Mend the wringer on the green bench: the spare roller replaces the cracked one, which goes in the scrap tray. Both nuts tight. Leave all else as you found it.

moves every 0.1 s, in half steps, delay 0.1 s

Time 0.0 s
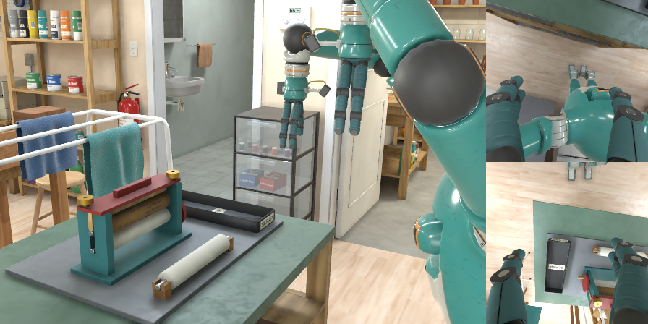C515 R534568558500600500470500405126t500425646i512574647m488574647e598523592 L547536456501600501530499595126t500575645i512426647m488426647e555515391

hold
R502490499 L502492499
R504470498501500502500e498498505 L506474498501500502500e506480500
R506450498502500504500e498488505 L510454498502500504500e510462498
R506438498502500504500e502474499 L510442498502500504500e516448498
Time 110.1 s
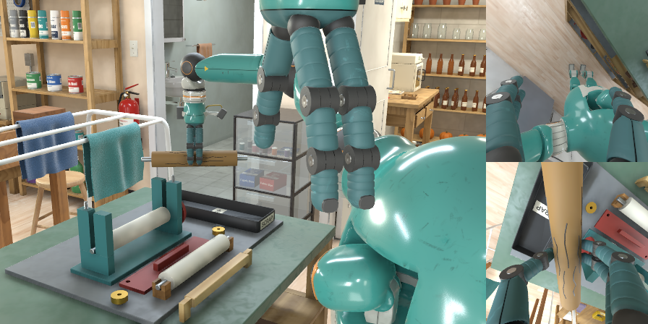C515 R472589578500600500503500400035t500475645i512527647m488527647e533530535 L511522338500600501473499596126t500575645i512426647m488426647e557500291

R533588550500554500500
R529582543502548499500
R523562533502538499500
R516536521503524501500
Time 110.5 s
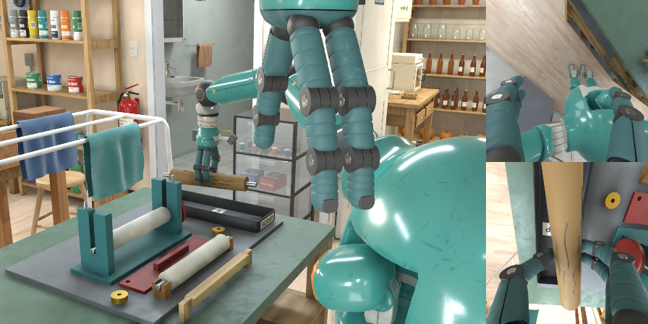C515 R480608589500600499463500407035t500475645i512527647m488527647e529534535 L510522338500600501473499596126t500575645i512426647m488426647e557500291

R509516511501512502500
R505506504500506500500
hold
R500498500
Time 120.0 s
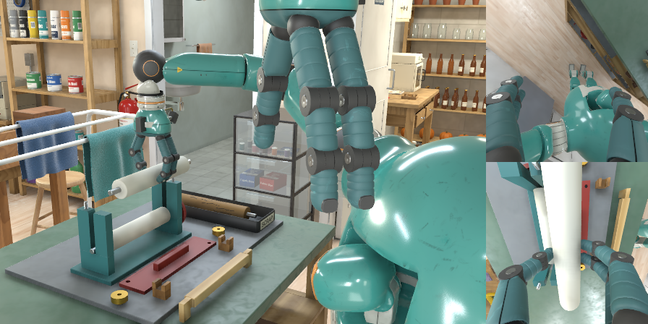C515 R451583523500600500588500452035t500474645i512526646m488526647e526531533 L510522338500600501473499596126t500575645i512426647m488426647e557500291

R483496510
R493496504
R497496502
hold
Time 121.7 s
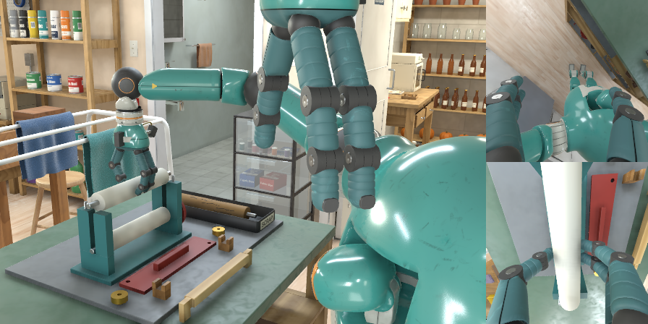C515 R439593529500600500588500452035t500474645i512526646m488526647e513537530 L511521338500600501473499596126t500575645i512426647m488426647e557500291

R500522500
R501532497
R501542497
R499542498
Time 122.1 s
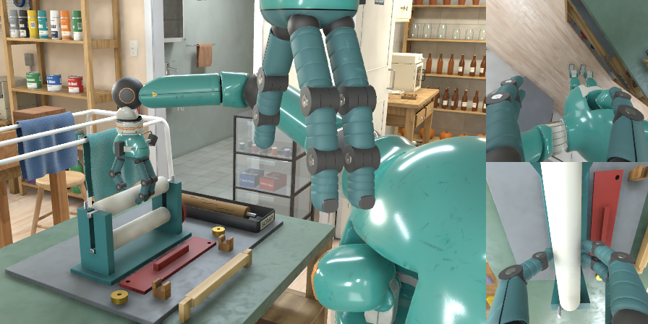C515 R439599529500600500588500452035t500474645i512526646m488526647e513538530 L511522338500600501473499596126t500575645i512426647m488426647e557500291

R499532498
R500522500
R502516499
hold
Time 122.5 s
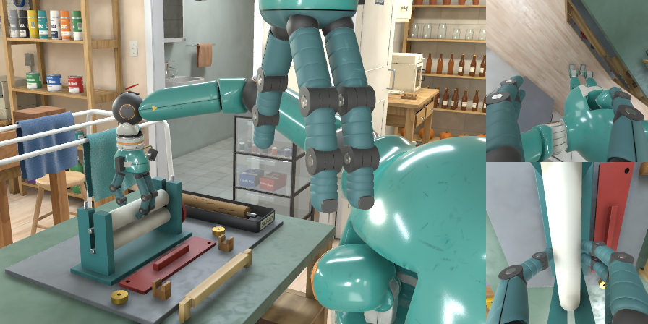C515 R439607529500600500588500452035t500474645i512526647m488526647e513540530 L510522338500600501473499596126t500575645i512426647m488426647e557500291

R502502499
R500502500
hold
R500504500t500526490i500478493m500478493
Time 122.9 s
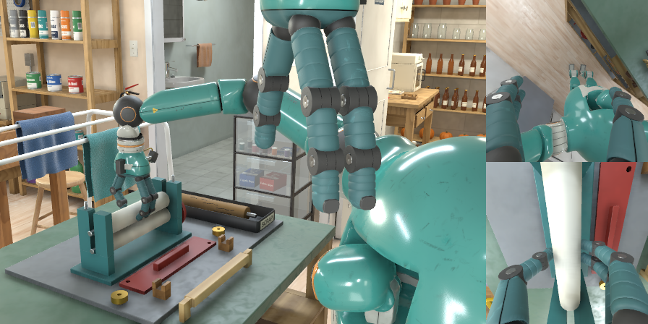C515 R439608529500600500588500452035t500474645i512526646m488526646e513540530 L511522338500600501473499596126t500575645i512426647m488426647e557500291

Rt500509497i500492498m500492498
Rt500499500i500501500m500501500
Rt500498500i500502500m500502500
Rt500498500i500503500m500503500
Rt500497500i500504500m500504500
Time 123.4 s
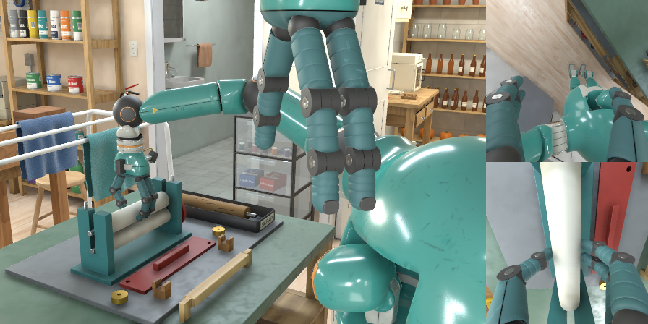C515 R439608529500600500588500452039t500471645i512527647m488527647e513540530 L511522338501600501473499596126t500575645i512426647m488426647e557500291

Rt500494500i500507500m500506500
Ri500505500
hold
hold
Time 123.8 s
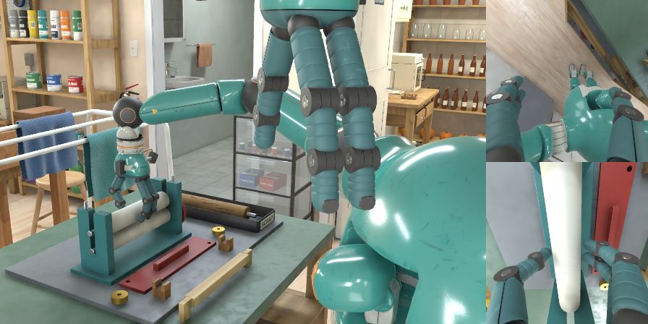C515 R439609529500600500588500452049t500466645i512533647m488532647e513540530 L511522338500600501473499596126t500575645i512426647m488426647e557500291

Rt500500501
R500498500
R500496500
R500486500
R500472500
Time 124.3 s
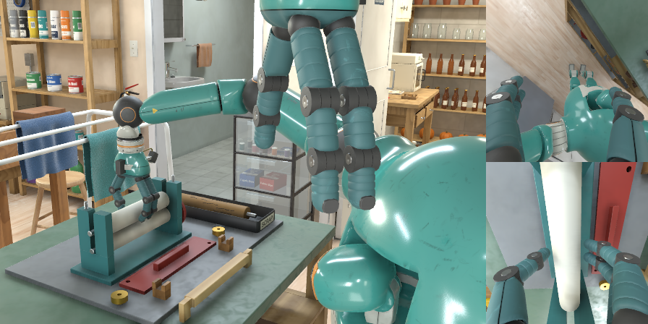C515 R439608529500600500588500452052t500465646i512534647m488534647e513540530 L511522338500600501473499596126t500575645i512426647m488426647e557500291

R500452500
R500438500
R500432500
R502432499
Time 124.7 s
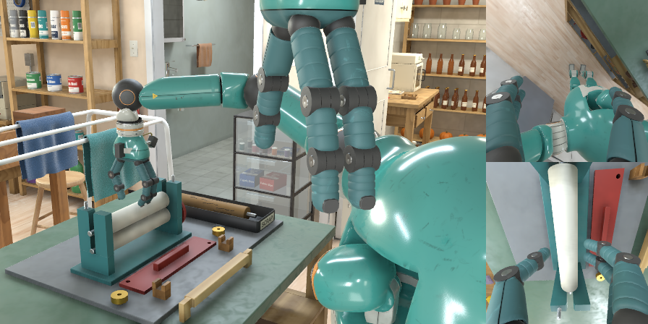C515 R439597529500600500588500452051t500465646i512534647m488534647e513538530 L511522338500600501473499596126t500575645i512426647m488426647e557500291

R512432493
R527438483
R555462462
R579490444
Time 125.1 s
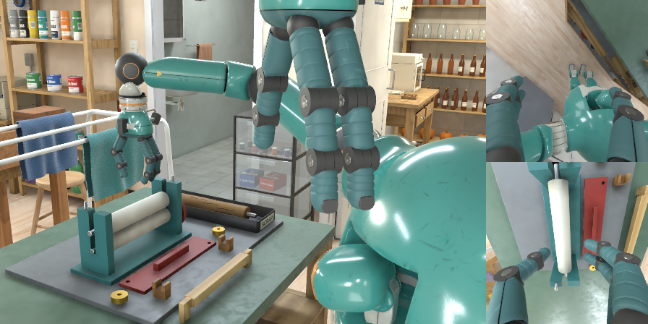C515 R443584526499600500588501452051t500465646i512534647m488534647e516535530 L510522338500600501473499596126t500575645i512426647m488426647e557500291

R588512437
R588528437e571478513
R579548441e560486510
R574564444e552490507
